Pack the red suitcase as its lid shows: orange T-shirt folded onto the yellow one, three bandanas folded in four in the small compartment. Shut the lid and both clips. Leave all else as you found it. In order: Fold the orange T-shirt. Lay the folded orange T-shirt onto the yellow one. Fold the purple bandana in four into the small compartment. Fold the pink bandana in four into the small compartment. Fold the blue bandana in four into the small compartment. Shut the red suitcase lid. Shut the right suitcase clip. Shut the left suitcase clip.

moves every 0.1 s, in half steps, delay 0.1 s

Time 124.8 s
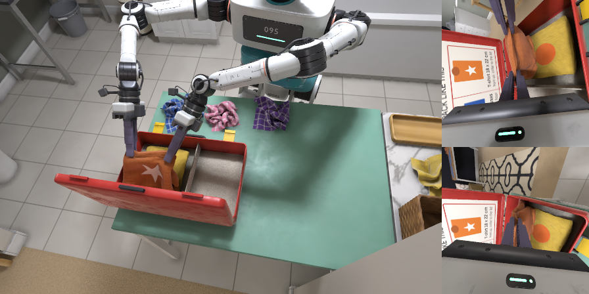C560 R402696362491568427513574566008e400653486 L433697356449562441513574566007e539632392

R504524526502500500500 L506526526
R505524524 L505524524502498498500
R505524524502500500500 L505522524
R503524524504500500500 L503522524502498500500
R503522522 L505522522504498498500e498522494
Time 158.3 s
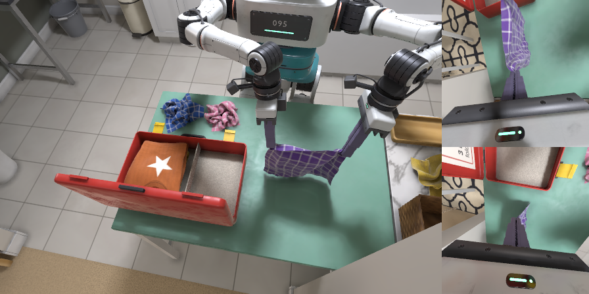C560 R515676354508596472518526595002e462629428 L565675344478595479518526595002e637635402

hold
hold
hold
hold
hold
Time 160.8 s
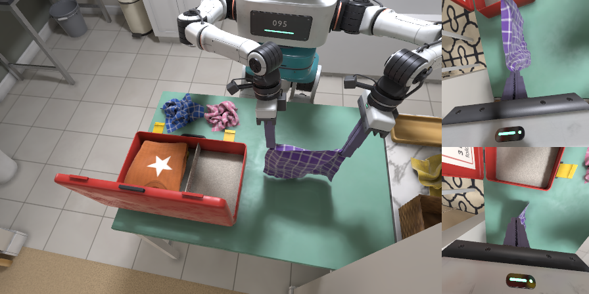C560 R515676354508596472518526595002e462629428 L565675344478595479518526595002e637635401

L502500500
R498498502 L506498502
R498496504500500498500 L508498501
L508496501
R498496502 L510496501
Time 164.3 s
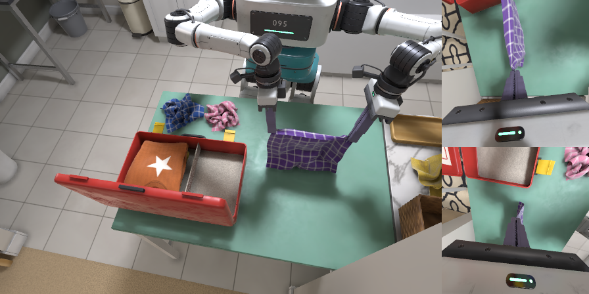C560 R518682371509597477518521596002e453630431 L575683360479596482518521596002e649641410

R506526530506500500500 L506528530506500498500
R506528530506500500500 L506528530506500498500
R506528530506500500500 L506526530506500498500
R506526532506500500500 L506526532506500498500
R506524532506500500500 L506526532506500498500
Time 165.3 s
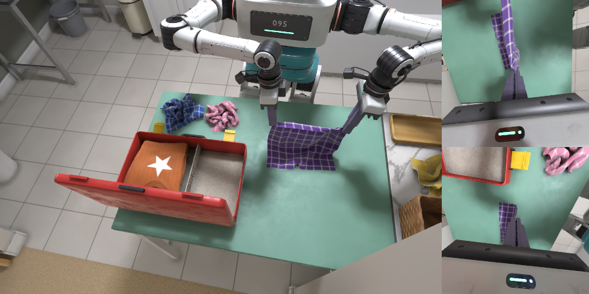C560 R521697388510599487519511598002e448635431 L578696377483598491518512598002e655646415

R506522530 L506522528506500500500
R504520528504500500500 L506520528
R504520526506500500500 L506520528504500498500
R506520526 L506520526504500498500
R506518526504500500500 L505518524504500498500
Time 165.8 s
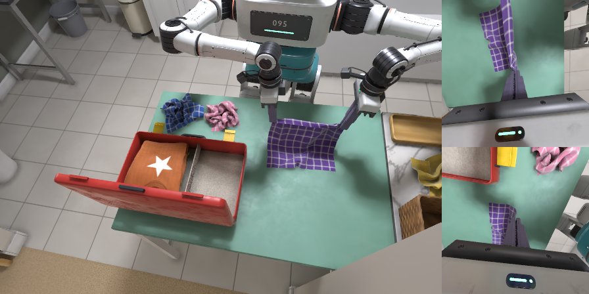C560 R522702395510599492518506598002e447637431 L580702384484599495518508598002e658648418

R505516524504500500500 L505516524504500498500
R503514522504500502500 L505514524504500500500
R503514520504500502500 L505514522504500500500
R503512520 L503512518
R503508512 L501508510
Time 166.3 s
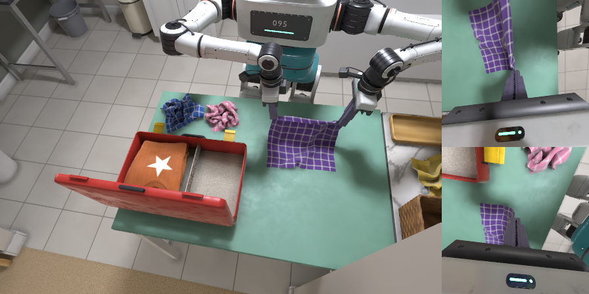C560 R523706401510599495518504598002e446639431 L581707391485599498518504598002e659650421

hold
hold
hold
hold
R498500492 L500500492
R497502484 L497502484500498498500
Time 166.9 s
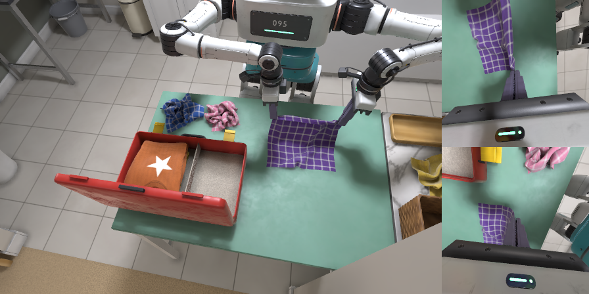C560 R524707402510599495518503598002e446639431 L581707391485599499518504598002e660650421

R495504478 L497504480
R495506476 L497504478e493492490
R494506474500498500500 L497506478e491490491
R494508474 L497506476500498500500
R494508472 L495508476
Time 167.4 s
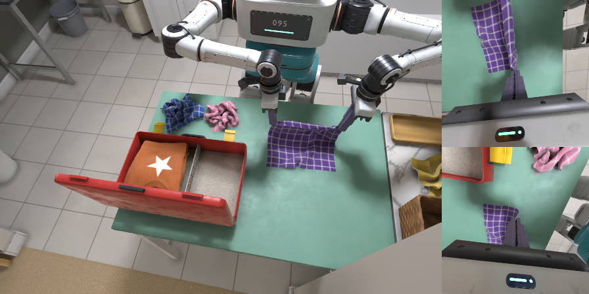C560 R522708396510599495517503598002e447640430 L580708386486599499518504598002e658649418

R494510470 L494510474
R494512472 L494512472
R494514472 L494514472500498498500
R494516470 L494516472
R494518470 L494518472
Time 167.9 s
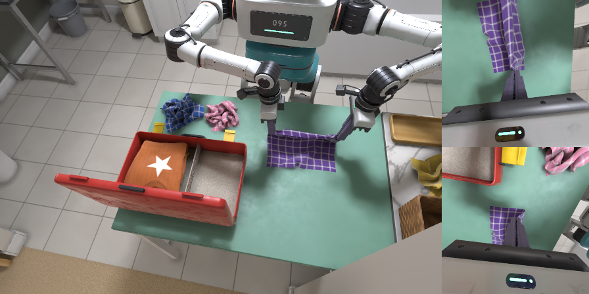C560 R521712388510599495517503598002e449643429 L578712378487599499516503599002e654649414

R494520472 L496520472500500498500
R494520474 L496520474
R495522476 L495522476
R497522476 L497522476498500500500
R497524478 L497522478
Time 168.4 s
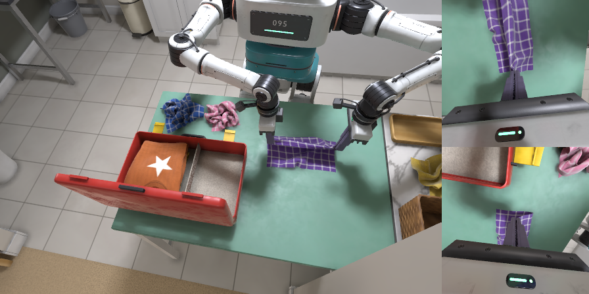C560 R519717381510599495517503598002e451647427 L577717371488599499516503599002e651650410

R495524480 L497524480
R497524484 L497524484
R497524486 L497524486
R497522488 L497524488
R497522490 L497522490500500498500
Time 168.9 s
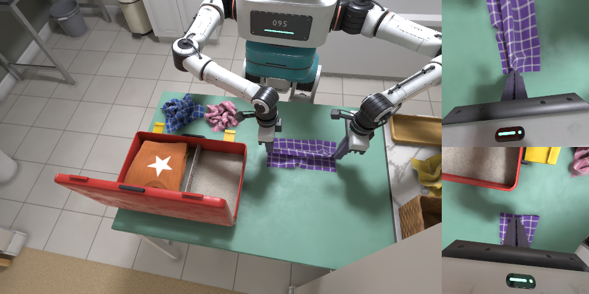C560 R519724376510599495517503598002e453651426 L576724367488599499516503599002e648651408

R498522492500498502500 L498520492
R500518494 L500518494500500498500
R500510496
L500504500
hold
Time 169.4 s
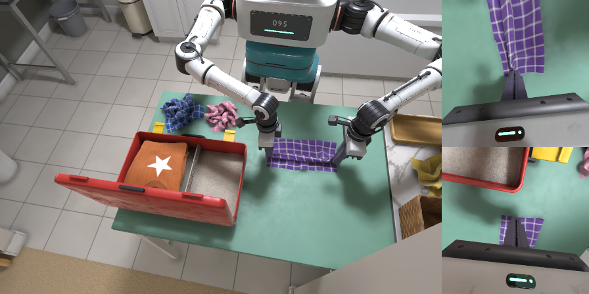C560 R518728375509599495516503599002e455653425 L576728365489599499517503599002e647653406

L500500500
hold
R500502498 L500502500
R500504496 L500504500
R500506494 L500506500
R498506494500500502510 L500506500500500498510
R498504496 L500504498
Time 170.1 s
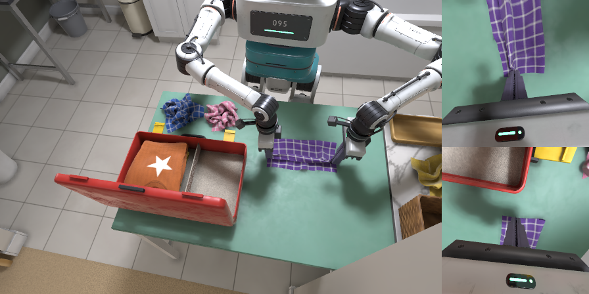C560 R518729374509600495517503599002e455654425 L576729365489599499517503599002e647653406

R500502496500502500515 L500500496500500500515e500492500
R500500496 L500500496
R500500496500500500509 L498498496500500500504
R500500496 L500500496
R500500496500500500504 L500500496500500500504
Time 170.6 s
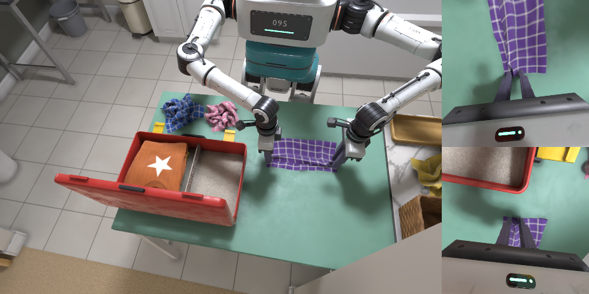C560 R518729373508600495517503599022e456654425 L576729364490599499517503599021e646652405

R500500496 L500500496
R500500496500500500505 L498500496500500500505
R500500496 L498500496
R498500496 L500500496
hold
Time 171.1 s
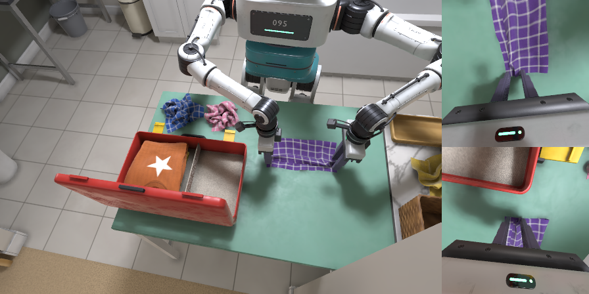C560 R518729372508600495517503598031e457654425 L576729363490599499517503599030e645652404

R500494498
R500472496 L500492498
R500450496500498500500 L500484498
R500454498500490500500 L498480498
R500472498498482500500 L498480498
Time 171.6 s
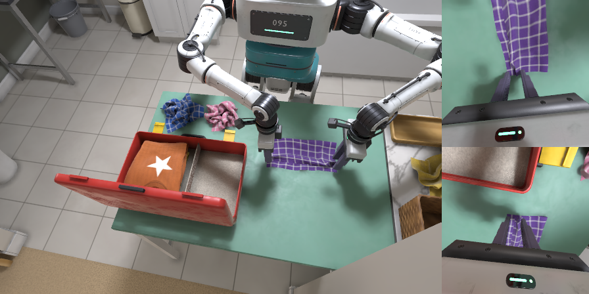C560 R518722371508600495516503599031e457651425 L576727362490599499517503599030e645652404

R500482500500476502500 L500478496
R500482500500472502500 L500478498
R502482500500470502500 L500476500
R500484500500468504500 L500476500
R502486500498468504500 L502474502
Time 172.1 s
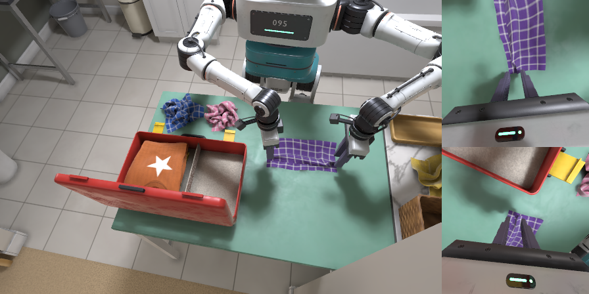C560 R518717371508600497491504599031e458649425 L575721362490599499517503599030e645650405

R502486502498468502500 L502474502502500502500
R502486502500466502500 L502474504
R502488502500466502500 L504476504
R502490504500466504500 L506476506500502500500
R502490506500466504500 L504474508
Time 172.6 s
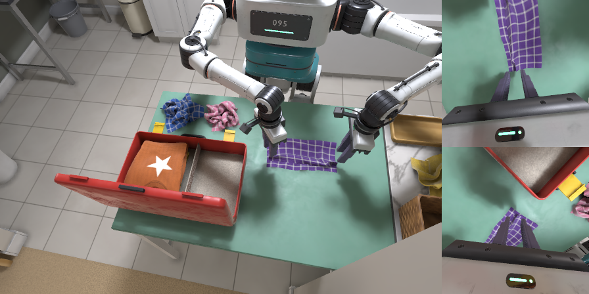C560 R518714371506600499460504592031e460647424 L576714363489599499517502599030e646648405

R504490506498466502500 L506474508502502502500
R502492506498466502500 L509474509
R502494508500466504500 L509476509
R505494510500466504500 L507476512502500500500
R507496510500468502500 L509478511
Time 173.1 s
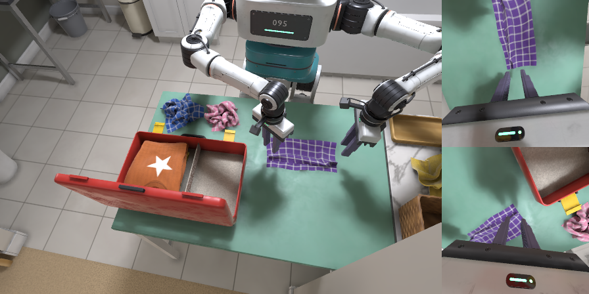C560 R519711373503600499432502574031e461646424 L578707365488599500518502598030e648647408

R507496512500468502500 L511478511e507486510
R505498514500470502500 L509478513e509486511
R505498514500472502500 L509478513502502502500e509496509
R505498514500474502500 L509482513
R507498514500474502500 L511484513
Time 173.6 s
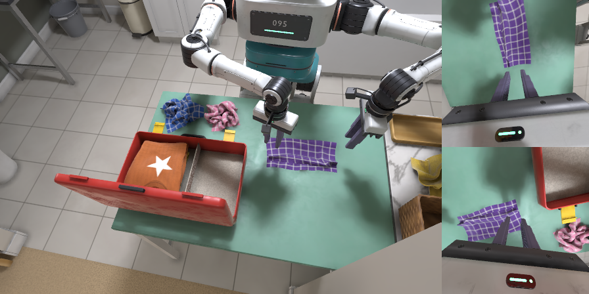C560 R520711376501600500414501551031e462646424 L581701369487599502519501598030e650645410

R507498514498476502500 L509484511
R505500512498480502500 L507486512
R502500508500488500500 L504492508
hold
hold
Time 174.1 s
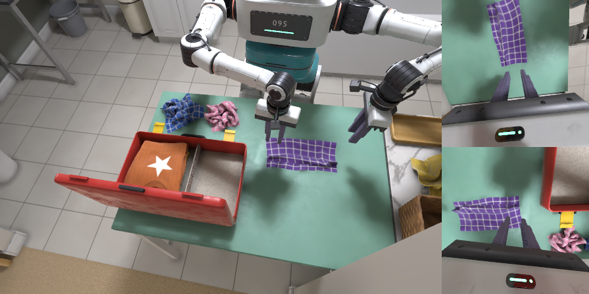C560 R522710379500600499407500536031e461645424 L583698372487599502519501598030e652645412

hold
R504510500500494502500
R508522500500488502500
R510532499502486500500
R508536500502484500500
R506540500500482500500
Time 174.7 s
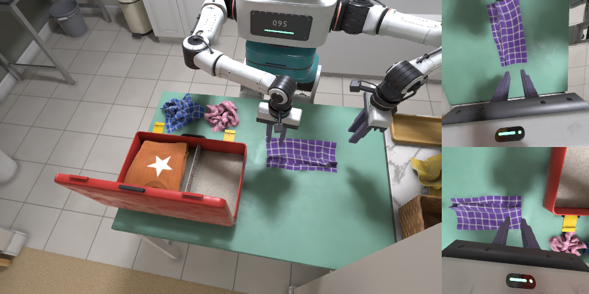C560 R523714379500600500404500529031e463647424 L583698372487599502519500598030e652645412

R506542500500482500500
R506544500500484500500
R504544500500488500500
R502542500500492500500
R502536500500496500500
